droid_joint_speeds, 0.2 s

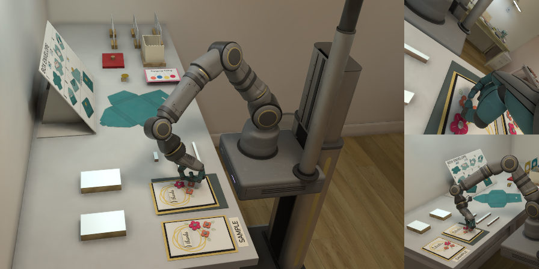R joints 7 33 40 97 9 80 -129, 346 205 19, 0 0 -100, -92 38 0, 0, tips 14 29 91, 16 47 92, 6 37 58. Torso joints 503. Base. Camera 587 1155 900, -22 -79 -58, -97 21 7

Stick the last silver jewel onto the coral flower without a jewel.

[0.00, 0.04, -0.02, 0.04, -0.02, -0.07, -0.03, 1.00, 0.000, 0.000, 0.000, 0.000, 0.000, 0.000, 0.000, 0.000, 0.000, 0.000, 0.000, 0.000, 0.00]
